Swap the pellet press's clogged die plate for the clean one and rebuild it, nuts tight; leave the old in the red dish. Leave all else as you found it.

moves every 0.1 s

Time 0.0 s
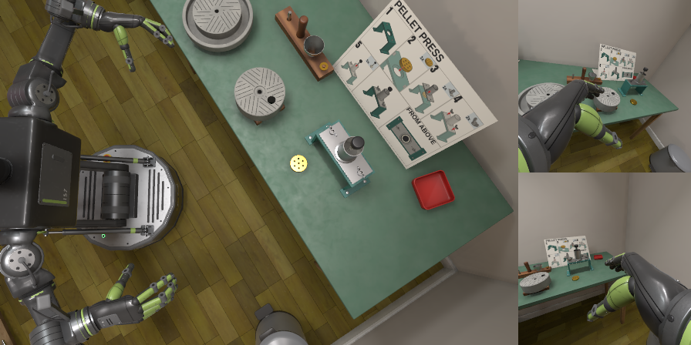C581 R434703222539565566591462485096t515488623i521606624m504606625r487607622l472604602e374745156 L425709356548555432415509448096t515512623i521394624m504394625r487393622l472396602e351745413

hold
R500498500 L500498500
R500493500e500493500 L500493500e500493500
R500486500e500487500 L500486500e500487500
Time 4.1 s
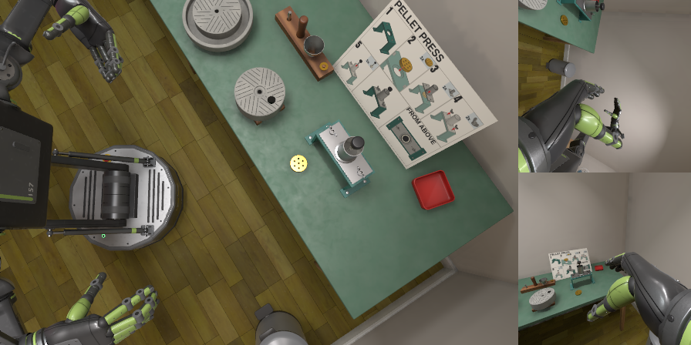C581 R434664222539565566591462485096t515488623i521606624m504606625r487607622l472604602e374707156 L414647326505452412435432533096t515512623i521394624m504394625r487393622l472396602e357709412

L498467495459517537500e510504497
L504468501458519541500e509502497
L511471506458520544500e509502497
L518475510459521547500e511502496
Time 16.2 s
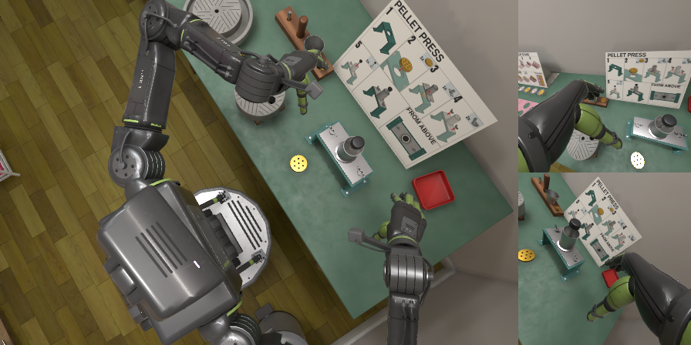C581 R571707254501600502549498587096t515488623i521606624m504606625r487607622l472604602e558682159 L527689327538591483459500409096t515512623i521394624m504394625r487393622l472396602e443676358

hold
hold
hold
hold
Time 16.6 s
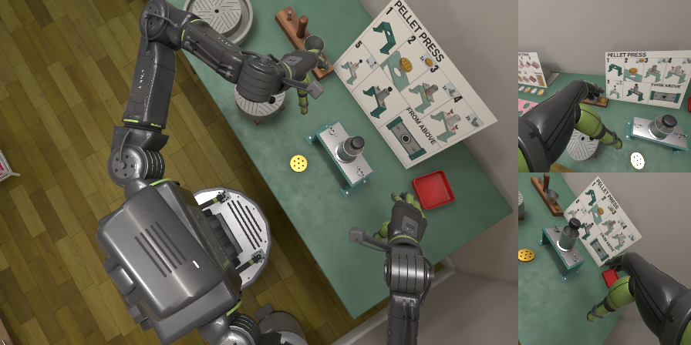C581 R571707254500600502549498587096t515488623i521606624m504606625r487607622l472604602e558682159 L527690327538591483459500409096t515512623i521394624m504394625r487393622l472396602e444676358

hold
hold
hold
Li501500500m501500500r500516501l500505503
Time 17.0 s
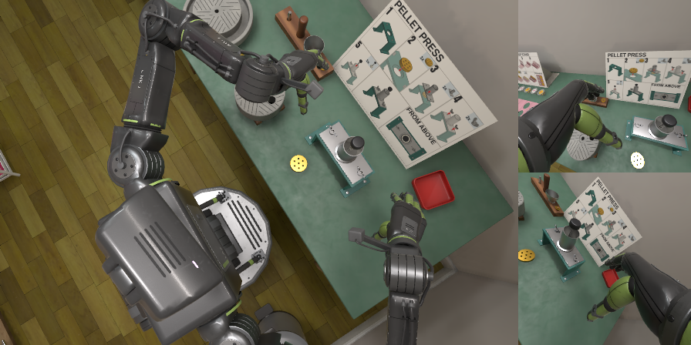C581 R571707254500600502549498587096t515488623i521606624m504606625r487607622l472604602e558682159 L527690327538591483459500409096t515512623i521394624m504394625r487394622l472396602e444676358

Li502500500r500544493l502529507
Li502500500m502500500r502562465l507558492
Lr503547448l507558463
Lr502519458l504533453
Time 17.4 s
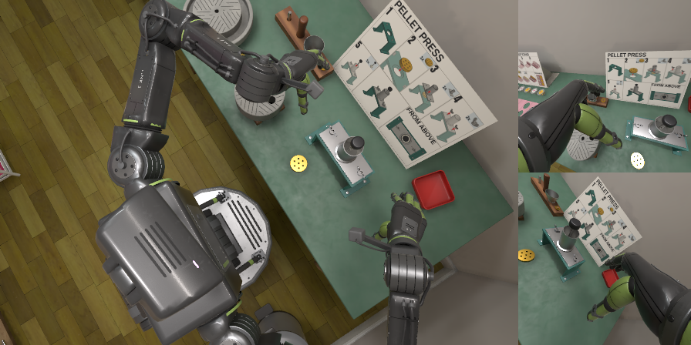C581 R571707254500600502549498587096t515488623i521606624m504606625r487607622l472604602e558682159 L527690327538591483459500409096t515512623i523394624m506394625r489458589l478455594e444676358

Lr501503482l500506468
Ll500498488
Lr500500498
Ri499500500m500496500 Lr500500495l501500498
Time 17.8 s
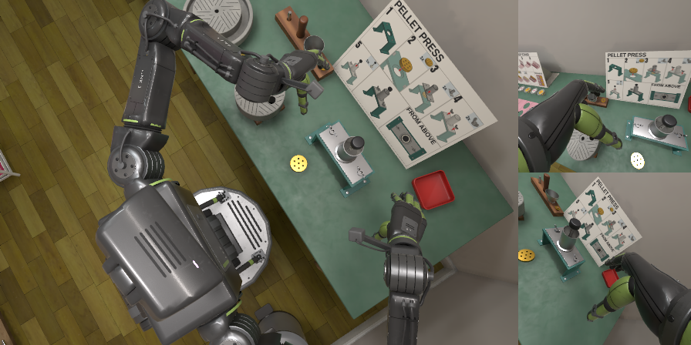C581 R571707254500600502549498587096t515488623i521606624m504606625r487607622l472604602e558682159 L527690327538591483459500409096t515512623i523394624m506394625r490460570l478461561e444676358

Ri498500500m500476497r500484501l500495502
Ri496500500m501450480r500456492l502471507 Lr500500498
Ri495500500m502446456r502438465l506442491
Rm502467457r503453448l507442463
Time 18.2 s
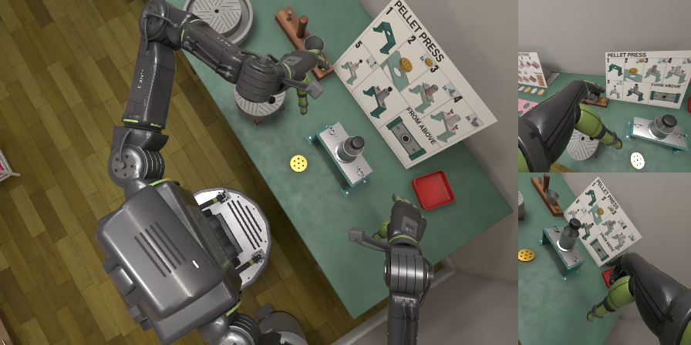C581 R571707254500600502549498587074t515488623i516605624m505549593r489549600l475556603e558682159 L527690327538591483459500409096t515512623i523394624m506394625r490460566l479461560e444676358

Rm501488474l505468455
Rr501497481l501493468
Rm500499495l500500490
Rr500501495l500501495 L500499499t500497501i501504501m500504500
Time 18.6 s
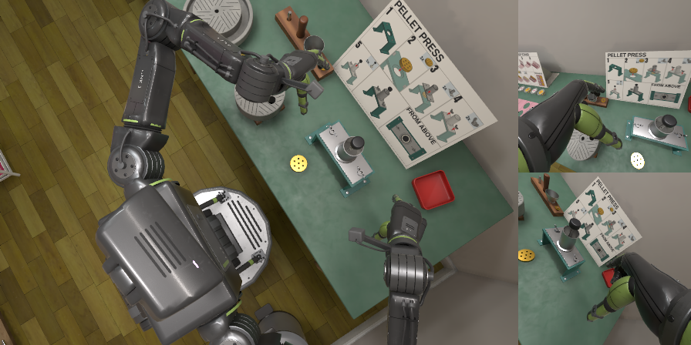C581 R571707254500600502549498587071t515488623i515604624m506544576r490539570l479538562e558682159 L527690327538591483459500409096t515512623i523395624m506394625r490460567l479461560e444676358

R498503502r500501496 L506497492t500488501i500515501m500512500
R496508505r500500498 L513494483m500512500
R493513508500499500500r500500499 L521492474500499500500t500488500i500511500m500512500
R492516511 L528490467500498500500t500489500i500511500m500512500e539482481
